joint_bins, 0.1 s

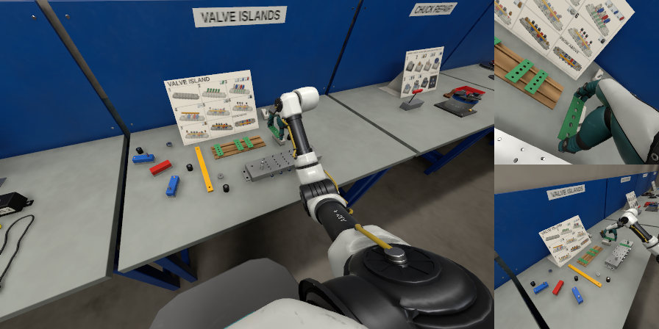R joints 42 27 89 26 -90 0, 597 -399 122, 2 0 -100, 100 -1 2, 80, tips 15 -1 125, 24 94 126, 6 94 125, -10 42 56, -22 42 51. Torso joints 332. Base. Head -23 46. Camera 89 -36 571, 61 -27 -74, -39 -92 2

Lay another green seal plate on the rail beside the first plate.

110 148 144 147 134 140 175 128 128 128 128 128 128 128 128 128 128 128 128 128 128 128 128 128 128 128 128 128
